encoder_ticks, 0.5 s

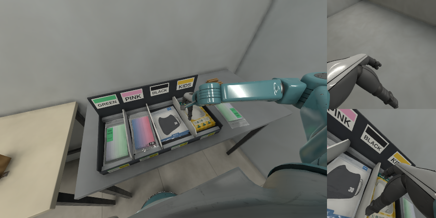R joints 84 66 -95 130 37 -75 86, 451 -274 124, 2 0 -100, 98 -21 2, 96, tips 15 -10 124, 21 103 125, 4 104 125. L joints 140 62 -23 134 69 -115 136, 207 298 752, 83 -50 24, -45 -86 -24, 96, tips 15 12 123, 21 -106 124, 4 -106 125. Torso joints 341. Base. Head -20 48. Camera 131 -27 555, 63 -23 -74, -34 -94 0
3003,2797,964,3527,2469,1193,3028,96,15,-10,124,21,103,125,4,104,125,3637,2754,1783,3578,2831,738,3594,96,15,12,123,21,-106,124,4,-106,125,341,0,0,2048,1821,2594

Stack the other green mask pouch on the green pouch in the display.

2965,2905,1015,3438,2497,1082,3197,96,15,-10,124,21,103,125,4,104,125,3637,2754,1782,3578,2831,738,3594,96,15,12,123,21,-106,124,4,-106,125,341,0,0,2048,1822,2595
